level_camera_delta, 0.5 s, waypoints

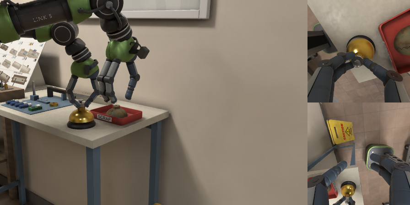R -82 159 706, -4 100 -5, -59 -7 -80, 50, tips 0 -34 145, 12 33 146, -12 33 147. L -233 238 916, -11 99 -4, 92 11 38, 15, tips 0 16 144, 12 -17 146, -12 -15 145. Base. Camera 1196, 1 24 97, 100 -4 0

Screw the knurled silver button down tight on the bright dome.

R500500501500500500501t500500500i500500500m500500500 L498500502500470500505t500503500i500497500m500497500 B500500500
